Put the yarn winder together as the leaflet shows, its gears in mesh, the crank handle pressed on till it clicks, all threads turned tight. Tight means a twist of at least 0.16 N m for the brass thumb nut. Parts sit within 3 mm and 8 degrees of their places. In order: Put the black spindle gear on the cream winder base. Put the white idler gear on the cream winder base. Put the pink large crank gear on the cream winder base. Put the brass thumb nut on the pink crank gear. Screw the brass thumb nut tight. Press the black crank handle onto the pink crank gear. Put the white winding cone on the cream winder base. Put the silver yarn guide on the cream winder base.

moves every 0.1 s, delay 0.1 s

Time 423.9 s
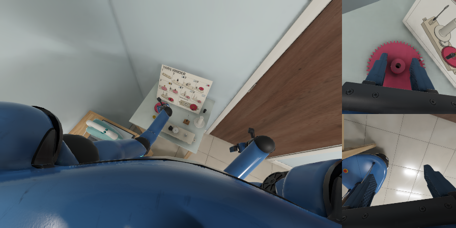C562 R611685286508599508600492498094e551650229 L482720388473571565593500538046e467645283 E509562

hold
hold
L500499499500500500460
L500500500500500500460
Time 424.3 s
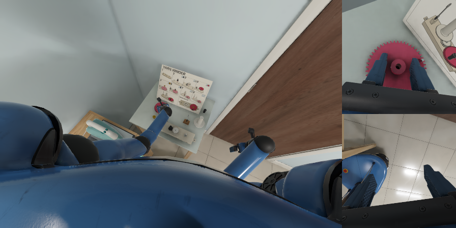C562 R611685286508599508600492498094e551650230 L482720388474571565593500538045e467645284 E509562

L500500500500501500460
L500500500500500500461
L500500500
hold
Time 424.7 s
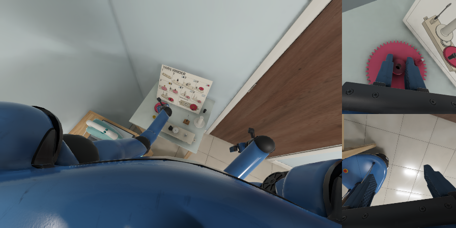C562 R611685286508599508600492498094e551650229 L482720388473571565593500538025e467645284 E509562

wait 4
L500492500
L501484499500499499500
L504478495499495493500
L508477489498490487500
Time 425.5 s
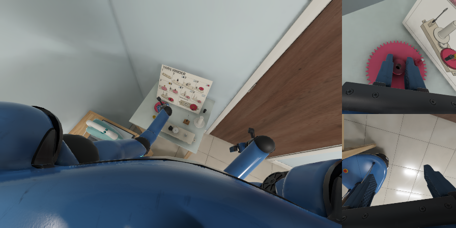C562 R611685286508599508600492498094e551650229 L483715388474572565592498539025e466646281 E509562

L511482484498484482500
L514489481496480479500
L515492481495478478500
L515493481495477478500
